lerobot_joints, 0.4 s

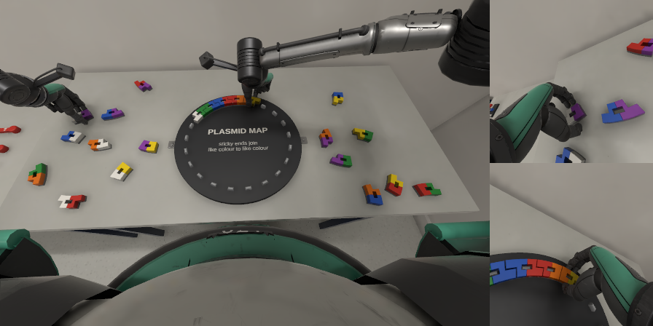R joints 99 24 -111 98 52 -74 103, 538 -43 29, 0 0 -100, 96 -30 0, 24, tips 15 26 124, 23 66 126, 6 66 125, -10 42 56, -22 42 51. L joints 111 81 -126 98 54 -47 64, 507 489 16, 0 0 -100, -88 -48 0, 42, tips 15 -18 124, 24 -75 125, 7 -75 125, -10 -40 66, -21 -39 60. Torso joints 270. Base. Head -2 58. Camera 108 -3 443, 44 -2 -90, -4 -100 0
{"right_j1.pos": 99.1, "right_j2.pos": 23.8, "right_j3.pos": -111.3, "right_j4.pos": 97.8, "right_j5.pos": 51.8, "right_j6.pos": -74.1, "right_j7.pos": 103.0, "right_grip.pos": 25, "right_thumb_x.pos": 14.8, "right_thumb_y.pos": 26.5, "right_thumb_z.pos": 124.5, "right_index_x.pos": 23.4, "right_index_y.pos": 65.7, "right_index_z.pos": 125.6, "right_middle_x.pos": 5.9, "right_middle_y.pos": 65.9, "right_middle_z.pos": 125.1, "right_ring_x.pos": -10.4, "right_ring_y.pos": 42.4, "right_ring_z.pos": 56.1, "right_little_x.pos": -21.8, "right_little_y.pos": 41.8, "right_little_z.pos": 51.0, "left_j1.pos": 110.9, "left_j2.pos": 81.4, "left_j3.pos": -126.2, "left_j4.pos": 97.9, "left_j5.pos": 53.8, "left_j6.pos": -46.8, "left_j7.pos": 64.3, "left_grip.pos": 43, "left_thumb_x.pos": 15.1, "left_thumb_y.pos": -18.5, "left_thumb_z.pos": 124.2, "left_index_x.pos": 23.9, "left_index_y.pos": -75.4, "left_index_z.pos": 125.3, "left_middle_x.pos": 6.6, "left_middle_y.pos": -75.1, "left_middle_z.pos": 125.1, "left_ring_x.pos": -10.1, "left_ring_y.pos": -40.2, "left_ring_z.pos": 65.9, "left_little_x.pos": -21.4, "left_little_y.pos": -38.9, "left_little_z.pos": 59.7, "t1.pos": 270.2, "forward.pos": 0.0, "left.pos": 0.0, "turn_left.pos": 0.0, "pan.pos": -2.5, "tilt.pos": 58.3}

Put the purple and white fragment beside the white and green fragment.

{"right_j1.pos": 99.0, "right_j2.pos": 23.9, "right_j3.pos": -111.3, "right_j4.pos": 97.6, "right_j5.pos": 51.9, "right_j6.pos": -74.0, "right_j7.pos": 102.7, "right_grip.pos": 10, "right_thumb_x.pos": 16.2, "right_thumb_y.pos": 41.3, "right_thumb_z.pos": 120.5, "right_index_x.pos": 22.9, "right_index_y.pos": 58.6, "right_index_z.pos": 123.5, "right_middle_x.pos": 5.9, "right_middle_y.pos": 59.2, "right_middle_z.pos": 122.9, "right_ring_x.pos": -10.6, "right_ring_y.pos": 42.6, "right_ring_z.pos": 55.8, "right_little_x.pos": -21.4, "right_little_y.pos": 41.8, "right_little_z.pos": 50.9, "left_j1.pos": 110.8, "left_j2.pos": 81.3, "left_j3.pos": -126.2, "left_j4.pos": 97.8, "left_j5.pos": 53.9, "left_j6.pos": -46.7, "left_j7.pos": 64.3, "left_grip.pos": 40, "left_thumb_x.pos": 15.1, "left_thumb_y.pos": -22.5, "left_thumb_z.pos": 124.2, "left_index_x.pos": 23.9, "left_index_y.pos": -71.4, "left_index_z.pos": 125.3, "left_middle_x.pos": 6.6, "left_middle_y.pos": -71.1, "left_middle_z.pos": 125.1, "left_ring_x.pos": -10.1, "left_ring_y.pos": -40.2, "left_ring_z.pos": 65.3, "left_little_x.pos": -21.2, "left_little_y.pos": -38.9, "left_little_z.pos": 59.8, "t1.pos": 269.9, "forward.pos": -0.1, "left.pos": -0.1, "turn_left.pos": 0.0, "pan.pos": -2.5, "tilt.pos": 58.2}
